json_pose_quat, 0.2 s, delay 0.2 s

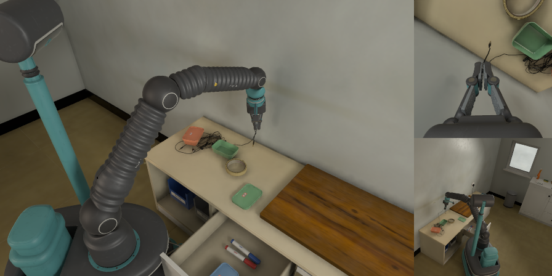R 613 401 564, 11 12 -99, -99 14 -9, 1. Camera 399 -596 1282, 0 79 -61, 100 -4 -4
{"arm": {"position": [0.613, 0.401, 0.564], "rotation": [0.080, -0.656, 0.751, 0.008], "gripper": 0.001}}

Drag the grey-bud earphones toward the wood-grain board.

{"arm": {"position": [0.646, 0.351, 0.535], "rotation": [0.087, -0.703, 0.706, -0.001], "gripper": 0.000}}
